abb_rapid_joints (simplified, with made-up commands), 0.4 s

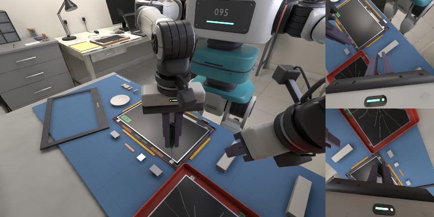R joints 94 -12 -94 41 -84 90 -168, 548 65 105, 0 0 -100, 65 -76 0, 13. L joints 82 41 -75 69 -69 101 -96, 493 212 119, -30 -40 -87, -80 60 0, 16. Torso joints 358. Base. Camera 793 226 443, -63 -48 -61, -59 80 -2
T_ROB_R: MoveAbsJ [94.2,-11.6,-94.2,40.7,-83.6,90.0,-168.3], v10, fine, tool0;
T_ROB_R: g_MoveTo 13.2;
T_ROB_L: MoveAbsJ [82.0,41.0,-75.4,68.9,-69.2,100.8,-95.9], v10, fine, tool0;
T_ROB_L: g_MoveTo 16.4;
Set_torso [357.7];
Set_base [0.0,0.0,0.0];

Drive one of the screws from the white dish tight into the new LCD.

T_ROB_R: MoveAbsJ [93.4,-11.9,-94.8,40.1,-83.6,89.2,-151.2], v20, fine, tool0;
T_ROB_R: g_MoveTo 0.0;
T_ROB_L: MoveAbsJ [82.0,40.9,-75.4,68.6,-69.2,100.9,-96.1], v10, fine, tool0;
Set_base [0.0,0.1,0.0];
